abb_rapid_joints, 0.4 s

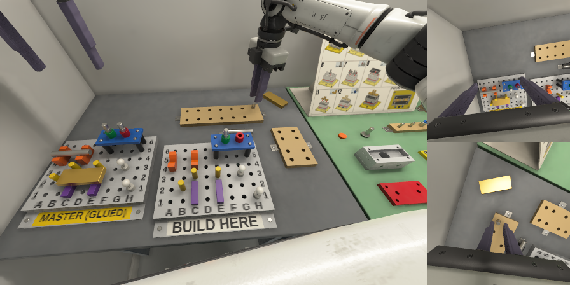R joints 98 34 -92 64 -85 95 -67, 584 -264 920, 0 0 -100, -99 -13 0, 26. L joints 124 22 -113 51 119 -103 17, 570 233 1088, 0 0 -100, -14 -99 0, 121. Torso joints 291. Base. Head -12 51. Camera 144 -16 1254, 61 -13 -78, -21 -98 0
T_ROB_R: MoveAbsJ [97.8,33.6,-91.9,63.7,-85.3,95.3,-67.2], vmax, fine, tool0;
T_ROB_R: g_MoveTo 25.6;
T_ROB_L: MoveAbsJ [123.6,22.3,-113.0,50.8,119.3,-102.5,17.4], vmax, fine, tool0;
T_ROB_L: g_MoveTo 121.4;
Set_torso [291.1];
Set_base [0.0,0.0,0.0];
Set_head [-12.0,51.2];

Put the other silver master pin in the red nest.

T_ROB_R: MoveAbsJ [96.9,33.8,-92.1,63.9,-85.9,94.1,-66.9], vmax, fine, tool0;
